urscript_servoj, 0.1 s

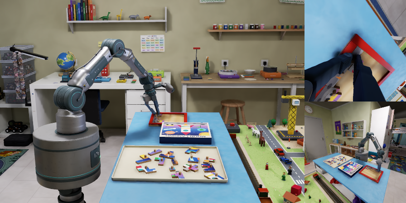R joints -62 50 83 -17 35 138, 395 601 834, 26 13 -96, 85 44 30, 10. Torso joints 137. Base. Camera 754 -1665 1475, -16 96 -24, 99 17 -1
servoj([-1.0857, 0.8662, 1.4403, -0.3054, 0.6065, 2.4102])
rq_move(228)
set_torso([0.137])
set_base([0.000, 0.000, 0.0000])

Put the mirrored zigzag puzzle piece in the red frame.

servoj([-1.0870, 0.8709, 1.4414, -0.3070, 0.6013, 2.4139])
rq_move(231)
set_base([0.000, 0.000, 0.0001])
